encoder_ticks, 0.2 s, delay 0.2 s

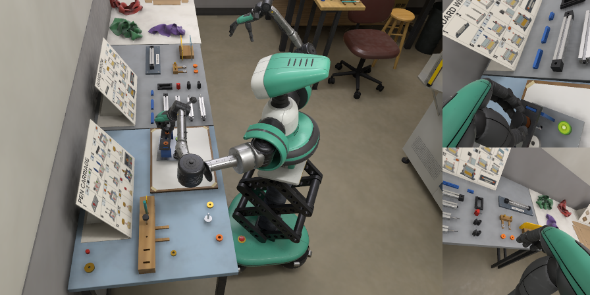R joints 126 93 -71 105 -87 98 -168, 404 -459 328, -1 1 -100, 100 0 -1, 96, tips 15 -12 123, 21 106 124, 4 106 125, -13 107 122, -28 104 102. L joints 104 53 -90 115 64 -68 53, 538 120 106, 0 1 -100, -97 25 1, 17, tips 15 -31 124, 24 -62 126, 6 -62 125, -10 -43 56, -22 -42 50. Torso joints 199. Base. Camera -90 1158 1286, 22 -64 -73, -92 -38 6
3483,3109,1240,3243,1059,3158,140,96,15,-12,123,21,106,124,4,106,125,-13,107,122,-28,104,102,3228,2646,1022,3355,2777,1274,2650,17,15,-31,124,24,-62,126,6,-62,125,-10,-43,56,-22,-42,50,199,0,0,2048

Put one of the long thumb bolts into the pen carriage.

3484,3109,1240,3243,1059,3158,140,96,15,-12,123,21,106,124,4,106,125,-13,107,122,-28,104,102,3218,2660,1023,3366,2764,1293,2660,2,16,-46,119,22,-53,123,5,-56,123,-11,-43,56,-21,-42,51,199,0,0,2048
